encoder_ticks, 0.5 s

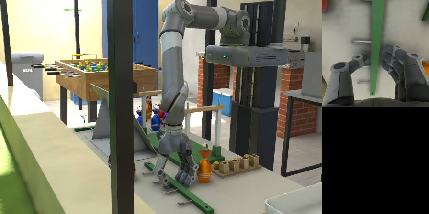R joints -15 81 31 73 -62 47 -132, 561 357 25, -3 0 -100, -100 -5 3, 43, tips 0 -34 176, 30 32 178, 0 32 178, -30 32 178. Torso joints 935. Base. Camera 1113 1334 551, -44 -87 -23, -89 45 1
1874,2972,2401,2879,1345,2588,545,43,0,-34,176,30,32,178,0,32,178,-30,32,178,935,0,0,2048

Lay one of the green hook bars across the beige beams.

1874,2974,2402,2876,1346,2590,541,6,0,-21,176,30,18,178,0,18,178,-30,18,178,934,0,0,2048
